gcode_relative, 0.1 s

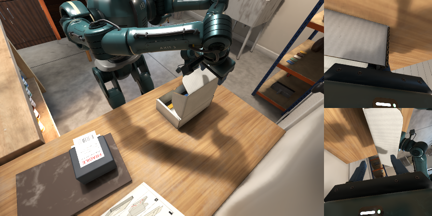R 574 6 269, -11 50 -86, -99 4 15, 70. L 488 129 28, 56 -2 -83, 4 100 0, 9. Base. Camera 761 -424 610, -43 45 -78, 67 74 5

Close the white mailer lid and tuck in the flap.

T2 G91 G1 X0.0 Y0.0 Z0.0 A0.0 B0.0 C0.0 S0.3
